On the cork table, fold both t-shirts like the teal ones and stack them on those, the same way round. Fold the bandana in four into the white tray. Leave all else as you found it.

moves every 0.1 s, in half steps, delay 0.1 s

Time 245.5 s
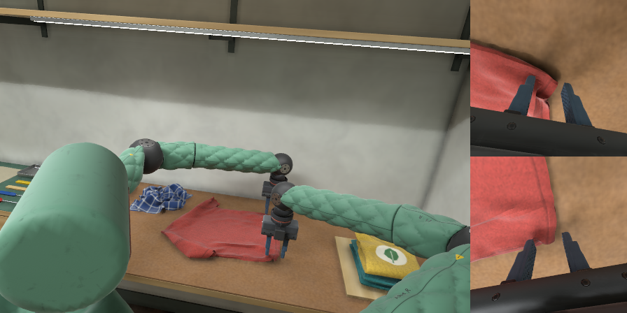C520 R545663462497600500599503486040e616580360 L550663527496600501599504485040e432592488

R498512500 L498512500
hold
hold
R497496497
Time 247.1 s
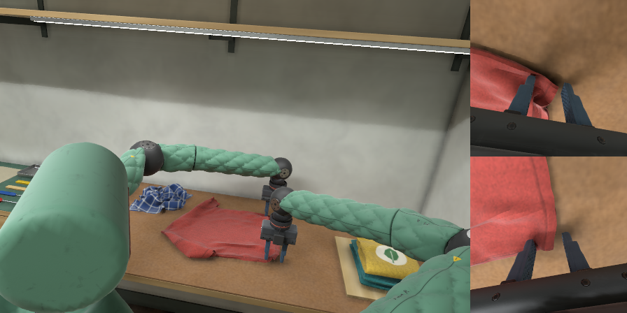C520 R545667462497600500599503485040e617582361 L551667527497600501599504485040e432594488

L498504500
hold
hold
hold
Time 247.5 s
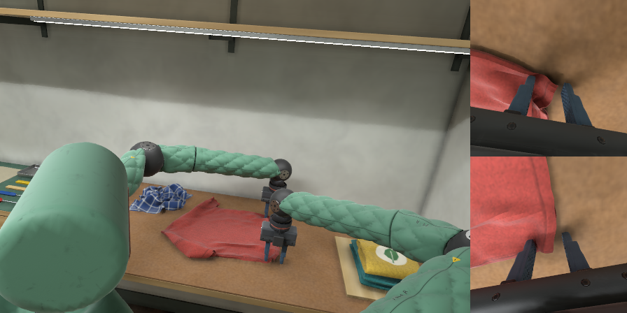C520 R545668462497600500599503486040e617583361 L551668527496600501599504485040e432595488

R498500500
R498502500 L497500497
hold
hold
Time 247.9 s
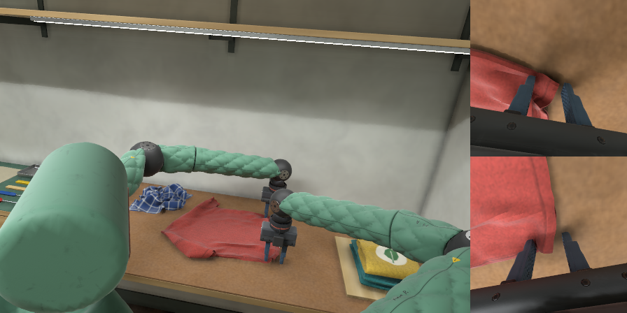C520 R545669462497600501599503486040e617583361 L550669527496600501599504485040e432595488

L498498500
hold
R498500500500500500487 L498498500500500500487
R494500501 L494498501
R488500499 L490498500
L490498500
hold
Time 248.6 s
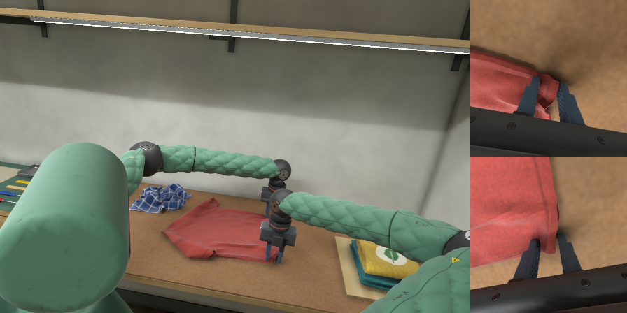C520 R544669462496600501599504486027e616583362 L549669527496600501599504485027e431595488

hold
R496500499
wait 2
R492500500500500500490 L492498500500500500490
R487500501500500500490 L487498501500500500490
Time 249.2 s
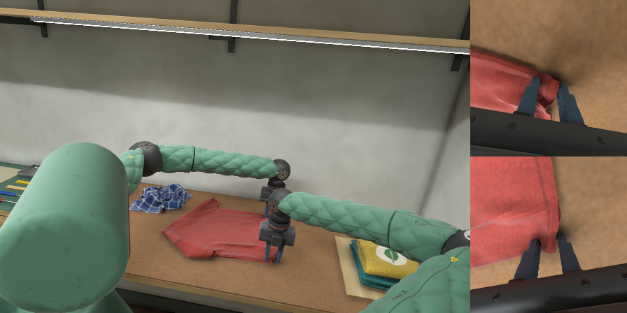C520 R543669462496600501599504485027e616583362 L549669527496600501599504485027e431595488

R488500499500500498490 L490498500500500498490
R494500499500500498497 L494498499500500498496
hold
hold
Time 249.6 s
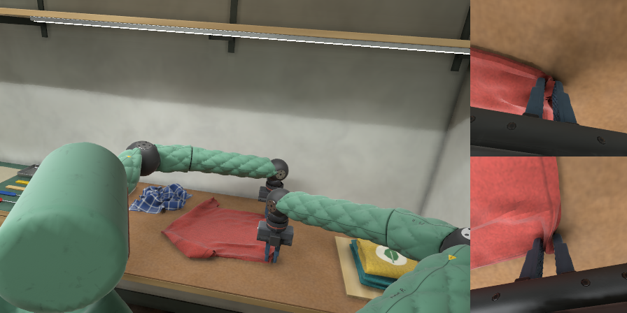C520 R542668463497600501599503485014e616583363 L548669527497600501599503485013e429595489

hold
hold
R494500499498500500487 L494498499500500500487
R490500500 L492498500
hold
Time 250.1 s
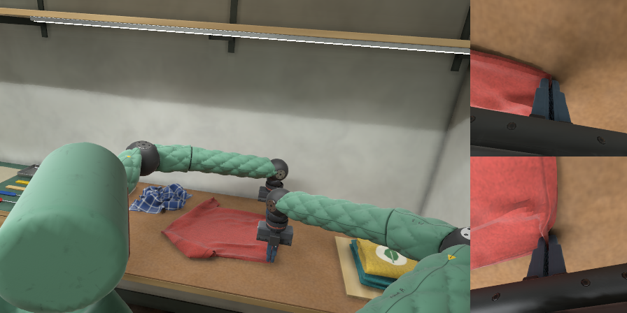C520 R542668463497600500599503485003e616583363 L547668527497600501599503485003e429595489

hold
L496500499
hold
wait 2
R492488498502500499500e494498509 L493486503
